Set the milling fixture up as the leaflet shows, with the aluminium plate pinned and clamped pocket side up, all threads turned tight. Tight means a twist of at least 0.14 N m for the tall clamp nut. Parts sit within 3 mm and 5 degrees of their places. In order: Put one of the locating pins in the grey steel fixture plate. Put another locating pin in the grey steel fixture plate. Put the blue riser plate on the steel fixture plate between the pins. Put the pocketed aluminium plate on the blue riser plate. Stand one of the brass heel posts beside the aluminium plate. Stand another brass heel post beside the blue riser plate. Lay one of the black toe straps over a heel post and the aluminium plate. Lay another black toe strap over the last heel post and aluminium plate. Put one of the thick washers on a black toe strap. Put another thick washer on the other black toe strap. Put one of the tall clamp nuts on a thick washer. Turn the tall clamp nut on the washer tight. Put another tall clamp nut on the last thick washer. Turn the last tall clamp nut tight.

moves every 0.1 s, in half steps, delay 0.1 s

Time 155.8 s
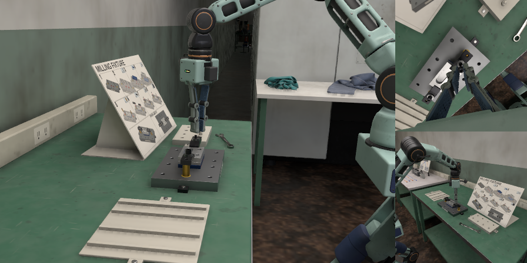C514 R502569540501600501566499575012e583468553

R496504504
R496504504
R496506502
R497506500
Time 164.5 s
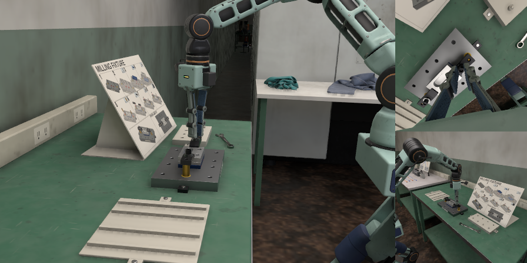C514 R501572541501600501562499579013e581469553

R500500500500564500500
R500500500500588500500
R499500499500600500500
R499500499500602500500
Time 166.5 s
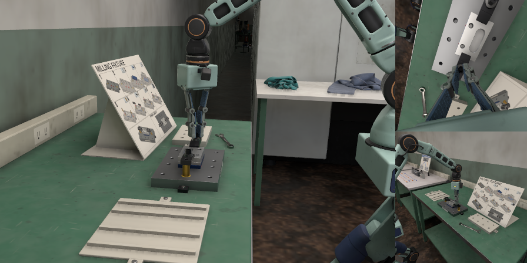C514 R501572541501600500410501457012e577460525

R499502499500606500500
R499502499500602500500
R499502499500602500500
R499502499500602500500
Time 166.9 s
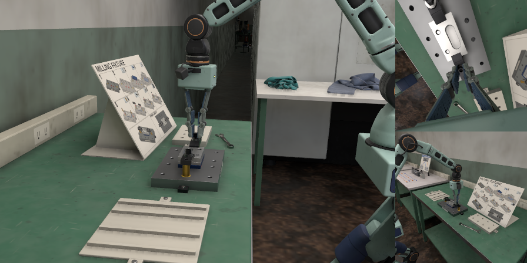C514 R501572541501600500403501526012e576460521

R499502499500602500500
R499504499501604499500
R499504499501602499500
R499504499500594500500
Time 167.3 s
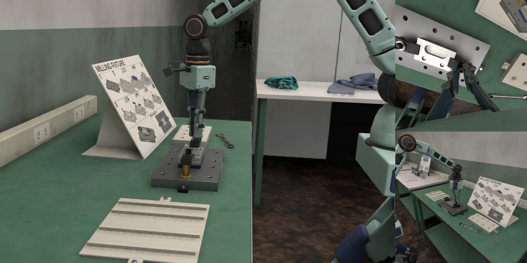C514 R501572541501600500459500591012e574461515

R499504499500562500500
hold
hold
hold
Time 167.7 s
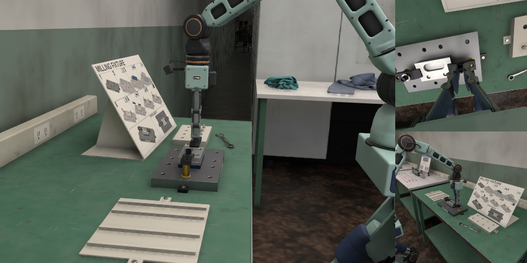C514 R501572541501600500504500600012e573461512

R500500500500500500500
hold
hold
hold
R499502499500498500510
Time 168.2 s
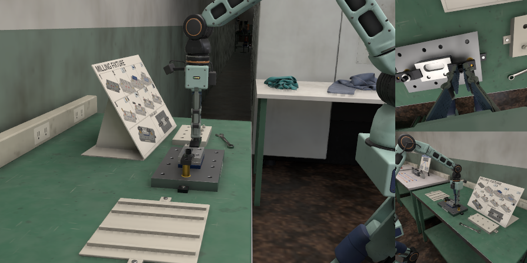C514 R501572541501600500504500600012e573461512

R499502499500494500508
R500502500500482500500
R501502501500466500500
R501500501500438500500
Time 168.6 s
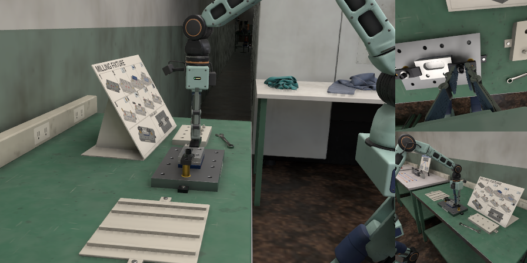C514 R501572541501600500498500600020e573461512

R500500500500410500500
R500500500500398500500
R500500500500400500500
R500500500500398500500
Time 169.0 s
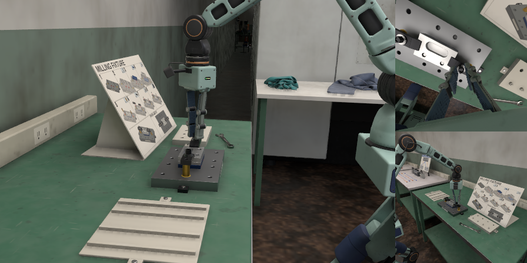C514 R501573541501600501433500575020e574461516

R500500500500398500500
R500500500500398500500
R500498500500396500500
R500498500499396499500
